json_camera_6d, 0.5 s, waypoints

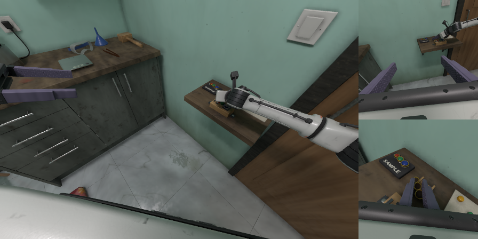R 258 -132 657, 21 -23 95, 97 12 -19, 21. L -335 -112 363, 76 -18 62, 59 59 -55, 128. Camera 437, 0 -65 -76
{"right": {"position": [0.258, -0.132, 0.657], "rotation": [0.065, -0.966, -0.251, 0.975, 0.116, -0.192], "gripper": 0.021}, "left": {"position": [-0.335, -0.112, 0.363], "rotation": [0.269, -0.788, -0.554, 0.590, 0.589, -0.552], "gripper": 0.128}}

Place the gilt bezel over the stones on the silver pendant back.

{"right": {"position": [0.253, -0.154, 0.623], "rotation": [0.028, -0.975, -0.221, 0.988, 0.060, -0.139], "gripper": 0.011}, "left": {"position": [-0.335, -0.112, 0.363], "rotation": [0.269, -0.788, -0.553, 0.591, 0.589, -0.552], "gripper": 0.128}}
